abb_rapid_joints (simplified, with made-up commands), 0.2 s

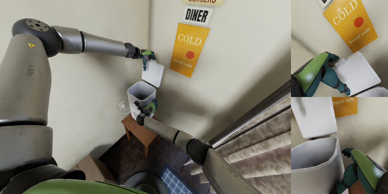R joints 47 -9 -88 57 -20 -68 153, 612 175 809, 59 49 -64, 72 -67 16, 96, tips 15 -28 113, 21 119 115, 4 119 118, -13 119 115, -28 117 93. L joints -66 146 44 76 82 -9 41, 759 205 1082, 35 -13 -93, -86 34 -37, 96, tips 15 12 123, 21 -106 124, 4 -106 125, -13 -107 122, -28 -104 102. Camera 125 25 1450, 64 21 -74, 31 -95 0
T_ROB_R: MoveAbsJ [46.7,-8.9,-88.4,57.2,-20.3,-67.8,152.7], v10, fine, tool0;
T_ROB_R: g_MoveTo 96.0;
T_ROB_R: Set_thumb [14.9,-28.3,113.4];
T_ROB_R: Set_index [21.0,119.4,115.4];
T_ROB_R: Set_middle [3.9,118.9,117.8];
T_ROB_R: Set_ring [-12.5,118.5,114.8];
T_ROB_R: Set_little [-28.1,116.7,92.6];
T_ROB_L: MoveAbsJ [-65.9,146.2,44.0,76.3,81.6,-9.5,40.5], v10, fine, tool0;
T_ROB_L: g_MoveTo 96.0;
T_ROB_L: Set_thumb [15.0,12.0,123.1];
T_ROB_L: Set_index [21.1,-105.7,124.2];
T_ROB_L: Set_middle [4.0,-106.2,125.3];
T_ROB_L: Set_ring [-12.6,-106.9,121.5];
T_ROB_L: Set_little [-28.2,-104.4,102.2];

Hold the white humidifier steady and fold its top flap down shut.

T_ROB_R: MoveAbsJ [46.8,-9.4,-88.3,56.3,-20.3,-67.5,152.7], v20, fine, tool0;
T_ROB_R: Set_thumb [14.9,-25.3,115.4];
T_ROB_R: Set_index [21.0,115.4,118.4];
T_ROB_R: Set_middle [3.9,113.9,120.8];
T_ROB_R: Set_ring [-12.5,112.5,118.9];
T_ROB_R: Set_little [-28.1,111.7,97.6];
T_ROB_L: MoveAbsJ [-66.8,145.9,44.6,76.5,78.2,-9.6,43.3], v40, fine, tool0;
T_ROB_L: Set_index [21.1,-105.6,124.2];
